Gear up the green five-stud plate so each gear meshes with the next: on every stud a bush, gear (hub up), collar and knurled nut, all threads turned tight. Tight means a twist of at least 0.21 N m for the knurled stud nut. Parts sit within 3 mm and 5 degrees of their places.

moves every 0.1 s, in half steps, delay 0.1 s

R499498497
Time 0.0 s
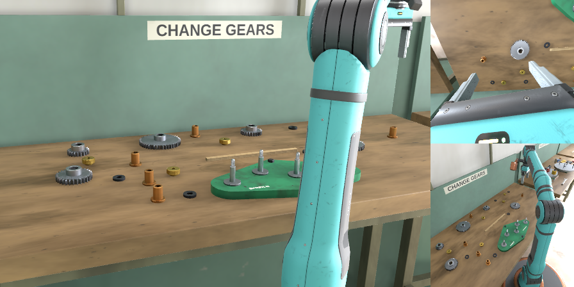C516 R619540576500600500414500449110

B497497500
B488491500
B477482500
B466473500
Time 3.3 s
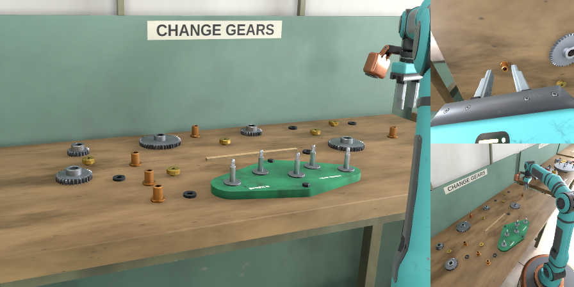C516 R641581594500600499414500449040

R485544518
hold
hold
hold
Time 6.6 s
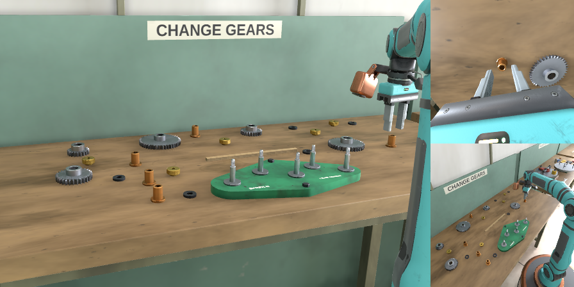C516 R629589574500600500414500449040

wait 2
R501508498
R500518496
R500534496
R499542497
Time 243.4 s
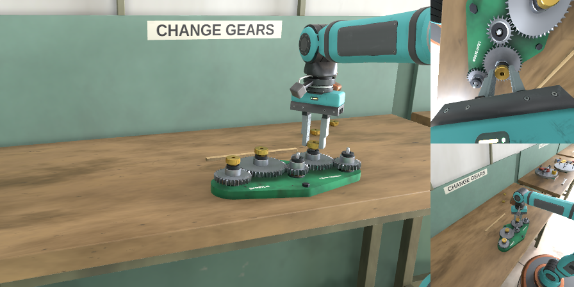C516 R562584517500600500425500566029

R501498498500646500500
R501498498500646500500
R501498498500646500500
R501498498500646500500
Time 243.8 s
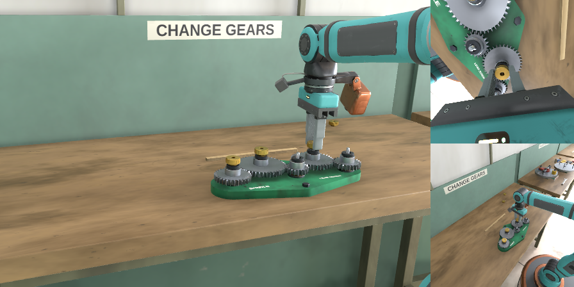C516 R562584517500600500495500600029

R501498498500648500500
R501498498500648500500
R501498498500626500500
R501498498500584500500
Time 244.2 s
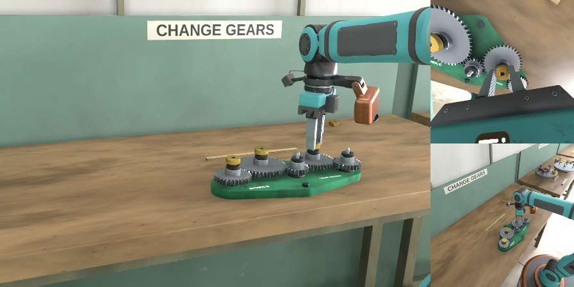C516 R562584517500600500569500573029

R501498498500538500511
R501498498500500500500
R501498498500464500500
R501498498500422500500
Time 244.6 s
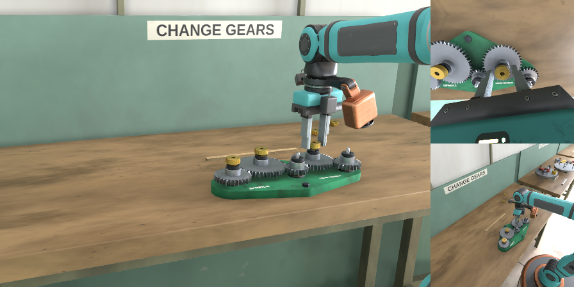C516 R562584517500600500583500556040

R501498498500388500500
R501498498500366500500
R501498498500358500500
R501498498500356500500
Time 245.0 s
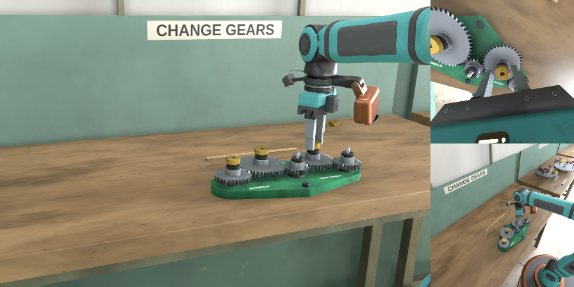C516 R562584517500600499547500588040

R501498498502354501500
R501498498502354501500
R501498498502354501500
R501500498500354500500
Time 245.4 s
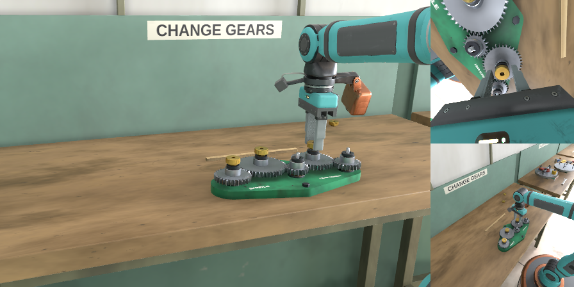C516 R562584517500600500460500592040

R501500498500354500500
R501498498500354500500
R501498498500354500500
R501498498500354500500
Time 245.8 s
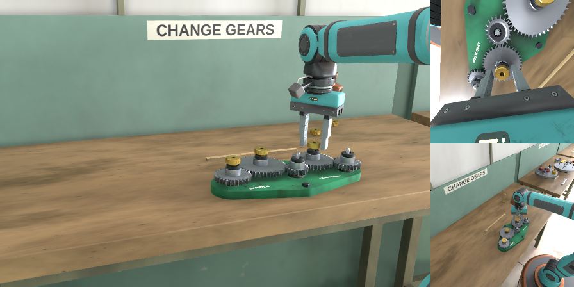C516 R562584517501600500406501534040

R501498498500354500500
R503498499499354502500
R503498499499354502500
R501498498499354502500
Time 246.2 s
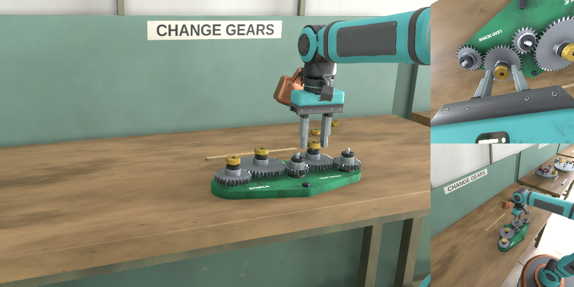C516 R562584517501600500406501465040

R501498498500354500500
R501498498500354500500
R501498498500354500500
R501498498499354502500
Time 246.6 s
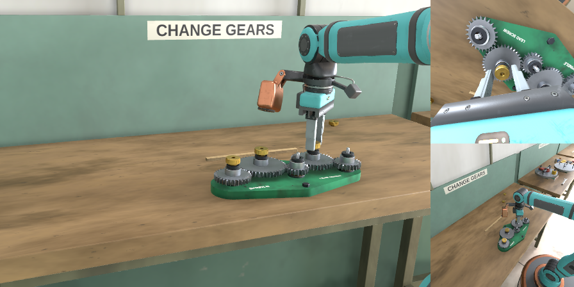C516 R562584517500600500460500408040

R501498498499354502500
R501498498500354500500
R501498498500354500500
R501498498500354500500
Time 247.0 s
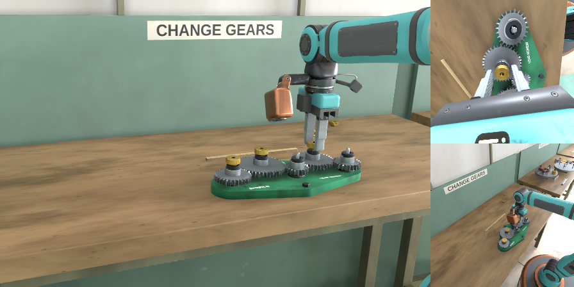C516 R562584517500600500539500408040

R500498500500354500500
R500498500500354500500
R501498498500358500500
R501498498501390498500
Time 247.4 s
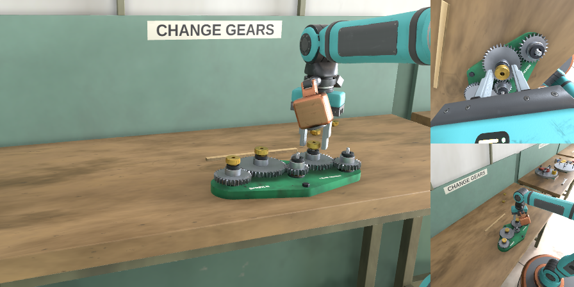C516 R562584517499600500596501474040

R501498498501434498500
hold
hold
hold
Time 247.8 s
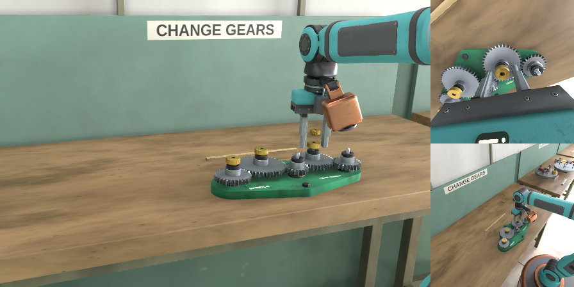C516 R562584517500600500599500511040

hold
R501498498500512500460
R501498498500528500500
R501498498500564500500
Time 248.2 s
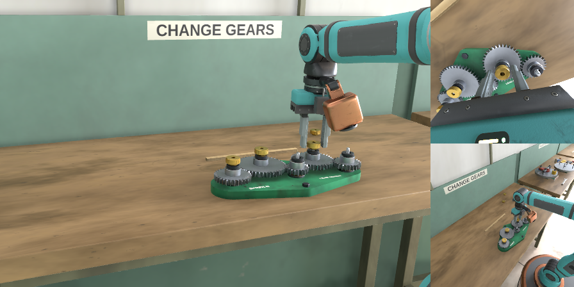C516 R562584517500600500600500509029

R501498498500600500500
R501498498500628500500
R501498498500640500500
R501498498500644500500
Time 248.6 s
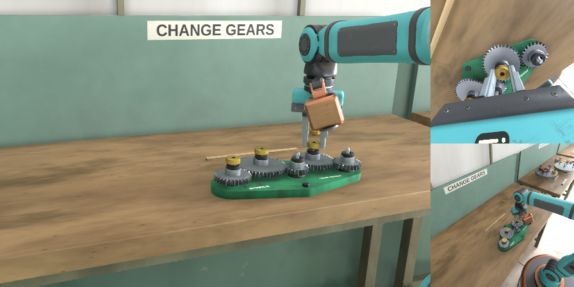C516 R562584517500600500590500457029

R501498498500646500500
R501498498500646500500
R501498498500646500500
R501498498500646500500
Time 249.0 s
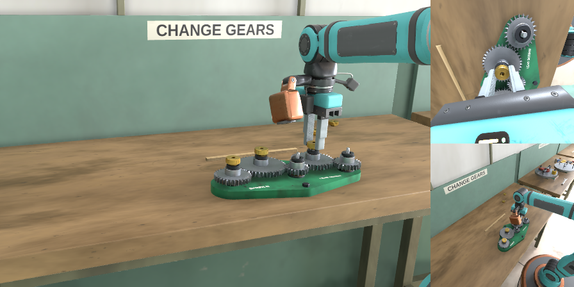C516 R562584517500600500532500405029

R501498498500646500500
R501498498502646501500
R501498498502646501500
R501498498500646500500
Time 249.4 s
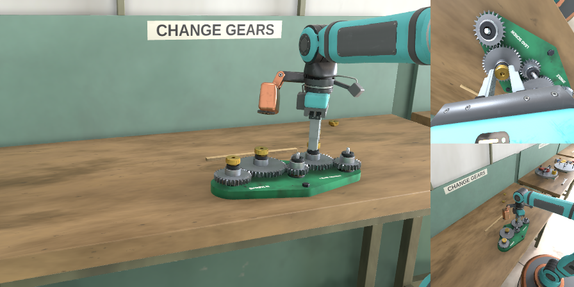C516 R562584517500600500454500411029

R501498498500646500500
R501498498500646500500
R501498498500646500500
R501498498500646500500
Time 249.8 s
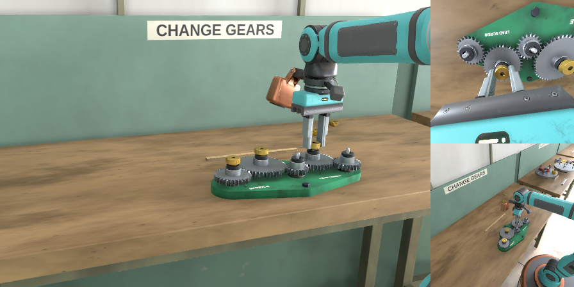C516 R562584517500600500404500472029

R501498498500646500500
R501498498500646500500
R501498498501646498500
R501498498500646500500
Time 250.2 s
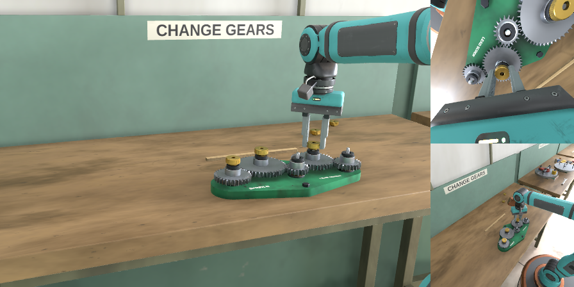C516 R562584517500600500413500550029

R501498498500646500500
R501498498500646500500
R501498498500646500500
R501498498500646500500
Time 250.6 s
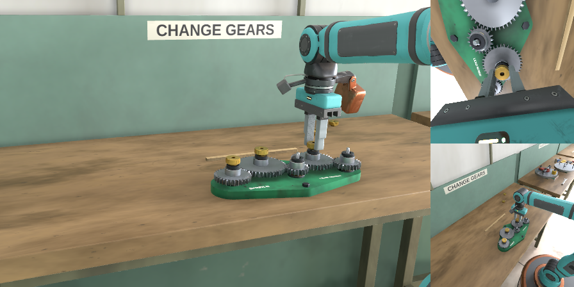C516 R562584517500600500466500594029

R501498498500646500500
R501498498500646500500
R501498498500646500500
R501498498500626500500
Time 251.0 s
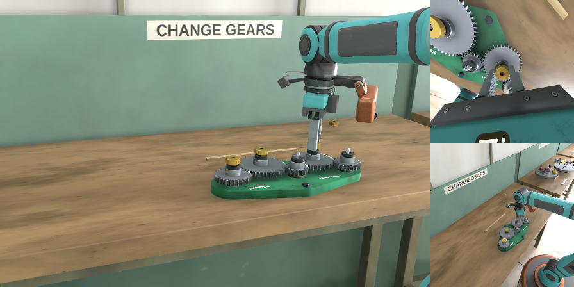C516 R562584517500600500544500590029

R501498498500584500500
R501498498500538500511
R501498498500502500500
R501498498500464500500
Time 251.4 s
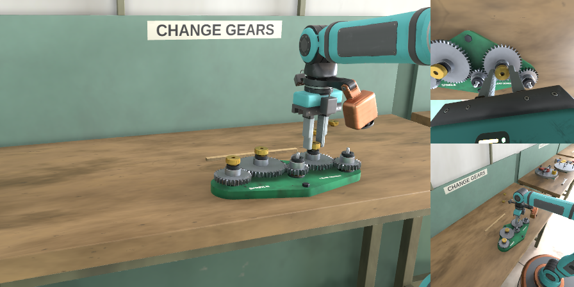C516 R562584517500600500584500553040

R501498498500422500500
R501498498500388500500
R501498498500366500500
R501498498500358500500
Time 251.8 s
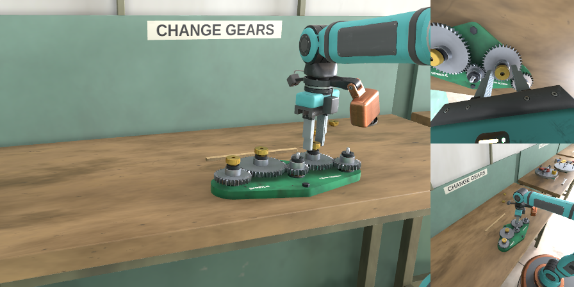C516 R562584517500600500563500578040

R501498498500354500500
R503498499500354500500
R503498499500354500500
R501498498500354500500
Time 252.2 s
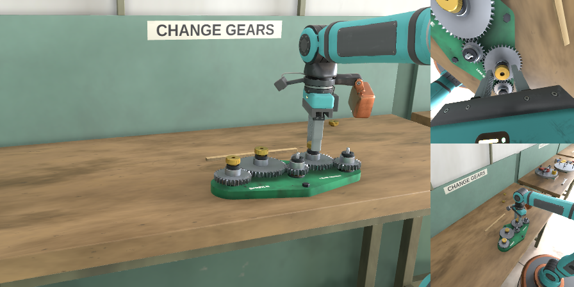C516 R562584517500600499489501599040

R501498498502354501500
R501498498502354501500
R501498498502354501500
R501498498500354500500
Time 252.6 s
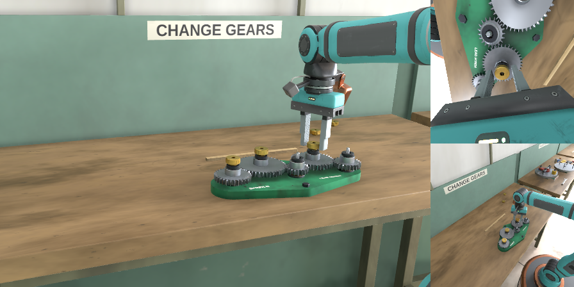C516 R562584517500600500421500561040

R501498498500354500500
R501498498500354500500
R501498498499354502500
R501498498499354502500
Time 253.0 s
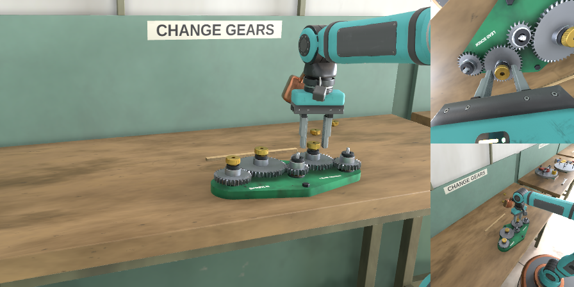C516 R562584517501600500403501475040

R501498498500354500500
R501498498500354500500
R501498498500354500500
R501498498500354500500
